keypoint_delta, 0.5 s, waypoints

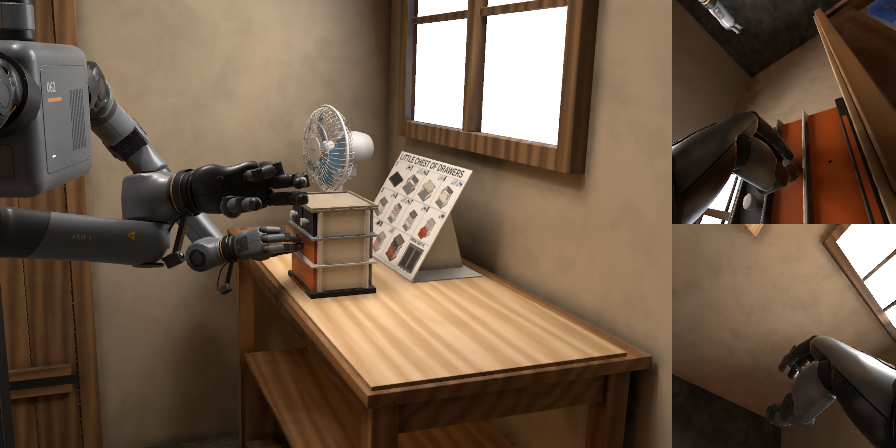R -75 164 917, 52 -12 -84, 83 -15 54, 50, tips 17 14 124, 27 80 125, 6 80 125, -13 40 67. L -91 403 1628, 95 0 32, -28 46 84, 8, tips 21 -33 123, 24 -57 125, 6 -56 124, -13 -41 58. Base. Camera 1262, 0 21 98, 100 -1 0

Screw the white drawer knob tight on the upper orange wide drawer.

R500500500504499503497501498t500500500i500500500m500500500r500500500 L499501501503482494499518504t493487496i499510496m500505497r500499498 B500500500
